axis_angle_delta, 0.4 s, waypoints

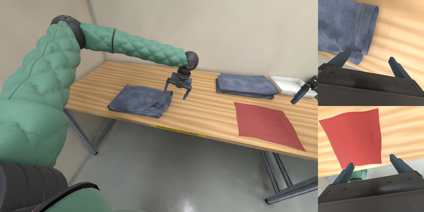R 748 -460 983, 0 0 -100, 10 -100 0, 105. L 714 137 906, -2 24 -97, 10 -97 -24, 110. Base. Head 20 42. Camera 141 26 1337, 69 26 -67, 34 -94 -1

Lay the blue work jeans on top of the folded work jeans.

right position: 0.0 0.0 0.0
left position: 0.9 1.6 1.6; rotation: -1.00 -0.09 0.00 8.8
base: 0.0 0.0 0.0
